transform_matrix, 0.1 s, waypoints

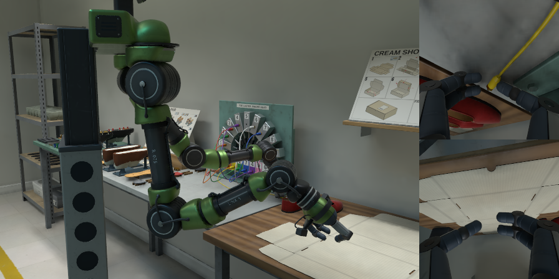R 516 -440 124, 55 20 -81, -35 94 0, 23, tips 0 -20 130, 12 20 130, -12 20 130. L 729 230 8, 17 -27 -95, 62 78 -11, 23, tips 0 20 129, 12 -20 131, -12 -20 131. Base. Camera -95 -1270 564, 30 94 -17, 95 -31 -1
right matrix: -0.761 -0.348 0.548 0.516 -0.282 0.938 0.204 -0.440 -0.584 0.000 -0.812 0.124; gripper: 0.023; thumb: 0.000 -0.020 0.130; index: 0.012 0.020 0.130; middle: -0.012 0.020 0.130
left matrix: -0.766 0.621 0.169 0.729 0.571 0.777 -0.267 0.230 -0.297 -0.108 -0.949 0.008; gripper: 0.023; thumb: 0.000 0.020 0.129; index: 0.012 -0.020 0.131; middle: -0.012 -0.020 0.131
base: 0.000 0.000 0.000

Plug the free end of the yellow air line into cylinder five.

right matrix: -0.763 -0.348 0.546 0.516 -0.279 0.938 0.208 -0.440 -0.584 0.007 -0.812 0.124; gripper: 0.024; thumb: 0.000 -0.021 0.130; index: 0.012 0.019 0.131; middle: -0.012 0.019 0.130
left matrix: -0.775 0.616 0.140 0.725 0.559 0.772 -0.303 0.230 -0.295 -0.156 -0.943 0.002; thumb: 0.000 0.021 0.130; middle: -0.012 -0.019 0.131
base: 0.000 0.000 -0.001
